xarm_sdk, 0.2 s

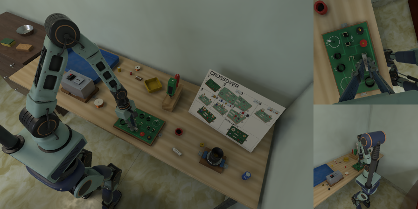R 323 -213 46, -1 -18 -98, -100 2 0, 12. Base. Camera -121 -591 1010, 54 27 -80, 46 -89 1
arm.set_servo_cartesian([323.1, -212.6, 46.5, 179.9, -10.4, -91.3])
arm.set_gripper_position(73)
base.move(0.0, 0.0, 0.0)

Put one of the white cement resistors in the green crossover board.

arm.set_servo_cartesian([323.1, -212.6, 37.3, 179.9, -10.4, -91.3])
arm.set_gripper_position(3)
base.move(-0.1, -0.1, 0.0)
